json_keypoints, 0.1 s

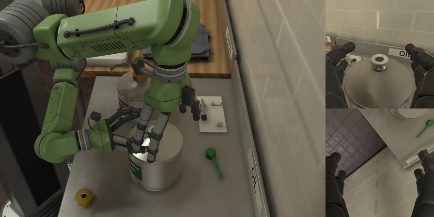R 635 22 416, 0 0 -100, 0 100 0, 126, tips 18 -74 147, 18 74 147, -18 74 147, -18 -74 147. L 449 132 214, 54 84 1, 84 -54 0, 84, tips 18 50 146, 18 -49 146, -18 -69 148, -18 70 148. Base. Camera 939 -363 938, -47 56 -68, 77 64 0
{"right": {"points": [635.1, 21.7, 535.7, 634.8, -51.5, 415.8, 634.9, 94.6, 415.6], "thumb": [18.4, -73.8, 146.7], "index": [18.4, 73.6, 146.7], "middle": [-18.4, 73.6, 146.7], "ring": [-18.4, -73.6, 146.7]}, "left": {"points": [384.1, 31.2, 213.3, 492.8, 103.8, 213.8, 405.6, 160.1, 214.1], "thumb": [18.3, 50.3, 146.3], "index": [18.4, -49.5, 146.3], "middle": [-18.4, -69.4, 147.7], "ring": [-18.4, 69.5, 147.8]}, "base": [0.0, 0.0, 0.000]}

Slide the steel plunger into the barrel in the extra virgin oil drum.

{"right": {"points": [635.3, 21.4, 535.5, 635.1, -51.8, 415.6, 635.2, 94.3, 415.5]}, "left": {"points": [381.4, 26.3, 217.8, 490.7, 98.8, 218.6, 401.8, 155.8, 218.9], "thumb": [18.3, 50.9, 146.4], "index": [18.4, -51.5, 146.6], "middle": [-18.4, -68.7, 146.7], "ring": [-18.4, 68.8, 146.8]}, "base": [0.1, -0.1, 0.000]}
